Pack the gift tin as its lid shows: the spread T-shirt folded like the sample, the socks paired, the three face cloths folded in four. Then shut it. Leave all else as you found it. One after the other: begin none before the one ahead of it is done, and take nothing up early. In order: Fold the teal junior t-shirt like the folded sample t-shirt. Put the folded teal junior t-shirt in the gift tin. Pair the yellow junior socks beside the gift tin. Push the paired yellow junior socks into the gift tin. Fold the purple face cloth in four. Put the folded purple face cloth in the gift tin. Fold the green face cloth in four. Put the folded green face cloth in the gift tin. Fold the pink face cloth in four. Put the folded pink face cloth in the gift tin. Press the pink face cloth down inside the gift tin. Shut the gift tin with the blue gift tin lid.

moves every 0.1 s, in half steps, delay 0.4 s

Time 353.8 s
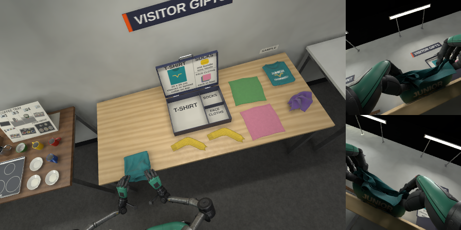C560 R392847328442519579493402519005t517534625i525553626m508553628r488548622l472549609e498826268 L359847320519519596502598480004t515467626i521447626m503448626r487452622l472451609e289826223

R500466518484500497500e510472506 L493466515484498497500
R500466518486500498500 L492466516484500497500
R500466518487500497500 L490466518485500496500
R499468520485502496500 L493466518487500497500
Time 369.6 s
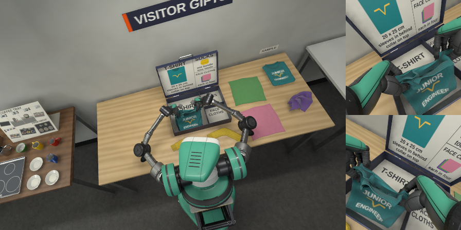C560 R488826440479594473469520593004t516533626i525552626m508552627r488548622l472549609e574819400 L454826433530594484511480403004t516467626i521448626m503448626r487452622l472451609e393818362

R496528530491498495500 L494528529490502499500
R496528530491498495500 L493526530490502499500
R496526530491498495500 L491526529489502501500
R494526529491498495500 L493526528490502502500
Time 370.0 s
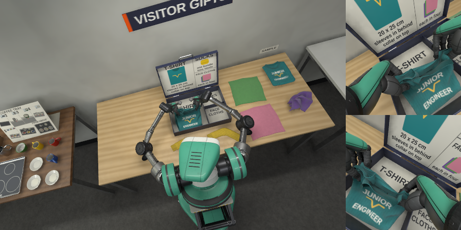C560 R487831445482592467468526591004t516533626i525552626m508552627r488548622l472549609e570819401 L453832438530592477510473404004t516467626i521448626m503448626r487452622l472451609e396819365

R494526529491498495500 L493526528492502501500
R495526527490498497500 L491526529490502499500
R497522526493498496500 L491522526490500499500
R498518522494498498500 L495518522492500501500
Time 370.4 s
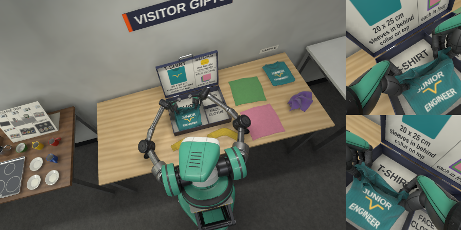C560 R485837451485590460467534588004t516533626i525552626m508552627r488548622l472549609e564819403 L452837444530590469508465407004t516467626i521448626m503448626r487452622l472451609e401818368

R499514517495500496500 L494514516
R501510511497500497500 L495510512499502502500
R501506506 L495504506499500502500
hold
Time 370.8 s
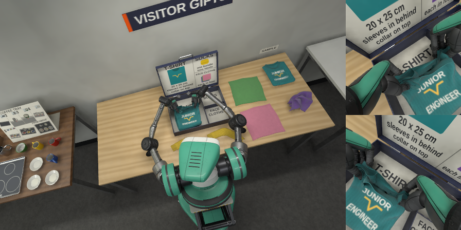C560 R484842457488588454467540585004t516533626i525552626m508552627r488548622l472549609e558818404 L451842449530587462506459409003t516467626i521448626m503448626r487452622l472451609e407817372

L497500500
hold
hold
hold
